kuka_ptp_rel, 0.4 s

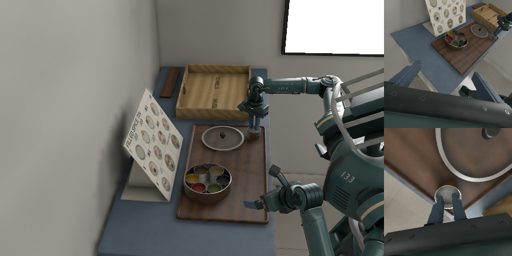R joints 82 108 -83 99 -88 89 -55, 267 -599 69, 0 -1 -100, 71 -70 0, 18. L joints 71 48 -28 126 -82 84 11, 388 104 305, 35 -72 -60, -90 -44 0, 110. Torso joints 371. Base. Camera 661 1112 1257, -6 -82 -57, -100 9 -3

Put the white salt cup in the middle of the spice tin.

R: PTP_REL {A1 -0.87, A2 -0.20, A3 -1.53, A4 -0.18, A5 -0.13, A6 -2.32, A7 -0.05}
R: GRIP(34.4)
